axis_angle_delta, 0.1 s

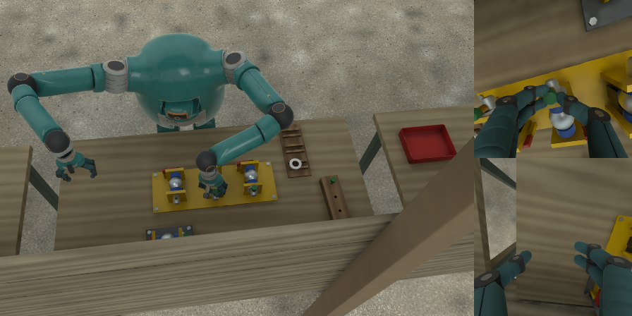R 424 -373 205, 0 0 -100, -19 98 0, 66, tips 0 -42 146, 12 41 147, -12 41 147. L 493 100 108, 1 8 -100, -34 -94 -8, 10, tips 0 12 144, 12 -14 146, -12 -15 146. Base. Camera 1164 75 1558, -48 8 -87, 12 99 2

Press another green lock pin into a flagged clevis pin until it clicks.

right position: 0.0 0.0 0.0; gripper: 6.6; thumb: 0.0 0.0 0.0; index: 0.0 0.1 0.0; middle: 0.0 0.1 0.0
left position: 0.0 0.0 -0.2; gripper: 0.0; thumb: 0.0 -3.0 -1.8; index: 0.0 2.5 -1.2; middle: 0.0 2.6 -1.3
